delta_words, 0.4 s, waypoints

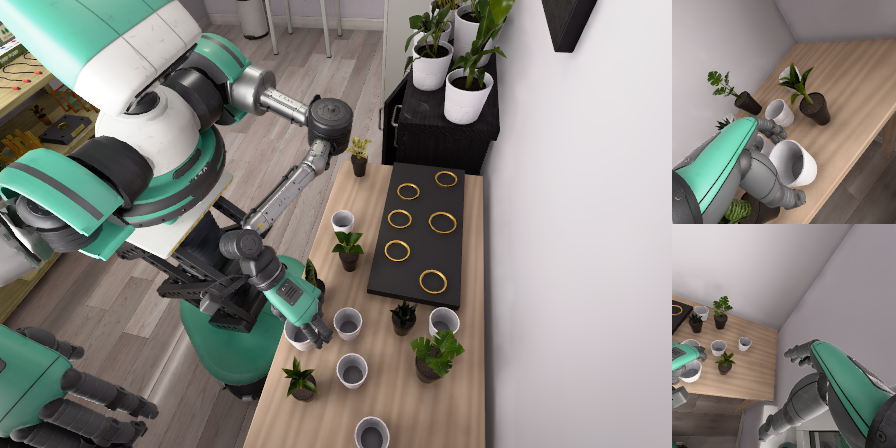R -260 360 88, 7 99 12, 85 0 -53, 96, tips 15 -12 123, 21 106 124, 4 106 125, -13 107 122, -28 104 102. L -114 661 256, 0 100 -1, -83 0 56, 80, tips 15 0 124, 24 -94 126, 6 -94 125, -10 -40 66, -21 -39 60. Camera 723, -5 79 61, 100 7 0

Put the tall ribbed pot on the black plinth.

R right 0 L right 1 down 3 tipaway 0 close 9t500492500i500505500m500506500r500500500l500500500
